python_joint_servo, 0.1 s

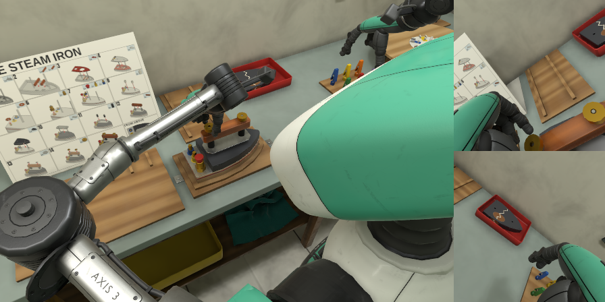R joints 99 112 -57 130 91 -80 32, 380 -419 242, 1 -1 -100, 98 -20 1, 96, tips 15 -12 123, 24 106 124, 6 106 125, -10 40 66, -21 39 59. L joints 111 22 -89 107 60 -83 80, 518 -51 153, 4 -2 -100, -99 13 -5, 18, tips 15 -23 124, 15 -70 125, 6 -43 74, -10 -40 66, -21 -39 59. Torso joints 175. Base. Camera 73 240 655, 53 -40 -75, -63 -78 -2
right.servo_j([1.723, 1.957, -0.991, 2.271, 1.586, -1.395, 0.559])
right.gripper.move(0.096)
right.move_thumb(0.015, -0.012, 0.123)
right.move_index(0.024, 0.106, 0.124)
right.move_middle(0.006, 0.106, 0.125)
right.move_ring(-0.010, 0.040, 0.066)
right.move_little(-0.021, 0.039, 0.059)
left.servo_j([1.938, 0.388, -1.554, 1.866, 1.050, -1.445, 1.391])
left.gripper.move(0.018)
left.move_thumb(0.015, -0.023, 0.124)
left.move_index(0.015, -0.070, 0.125)
left.move_middle(0.006, -0.043, 0.074)
left.move_ring(-0.010, -0.040, 0.066)
left.move_little(-0.021, -0.039, 0.059)
torso.move(0.175)
base.move(0.000, 0.000, 0.000)

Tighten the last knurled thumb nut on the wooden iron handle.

right.servo_j([1.725, 1.957, -0.988, 2.269, 1.589, -1.397, 0.558])
right.move_thumb(0.015, -0.013, 0.123)
right.move_middle(0.006, 0.107, 0.125)
left.servo_j([1.985, 0.172, -1.595, 1.683, 1.109, -1.785, 1.860])
left.move_thumb(0.016, -0.023, 0.124)
left.move_middle(0.006, -0.043, 0.075)
left.move_little(-0.021, -0.040, 0.059)
torso.move(0.174)
